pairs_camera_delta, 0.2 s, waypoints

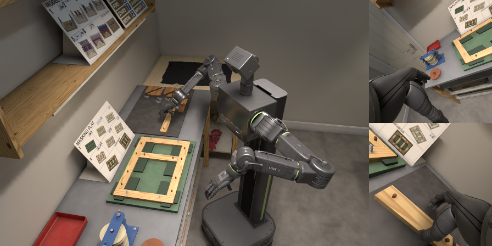R -121 -38 2031, 3 80 60, -98 -10 18, 53, tips 12 6 104, 20 72 105, 5 72 105, -8 34 55, -18 33 50. L 140 280 1218, 3 80 60, 97 -16 16, 81, tips 13 10 103, 18 -89 104, 3 -90 105, -11 -90 102, -24 -88 86. Base. Camera 1243, -3 -80 -60

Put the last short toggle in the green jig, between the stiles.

R: position x=+0 y=+2 z=+2 grip=-1 thumb thumb_x=+0 thumb_y=+0 thumb_z=+0 index index_x=+0 index_y=+0 index_z=+0 middle middle_x=+0 middle_y=+0 middle_z=+0 ring ring_x=+0 ring_y=+0 ring_z=+0 little little_x=+0 little_y=+0 little_z=+0 | L: position x=+0 y=+0 z=+0 | base forward=+0 left=+0 turn_left=+0.0
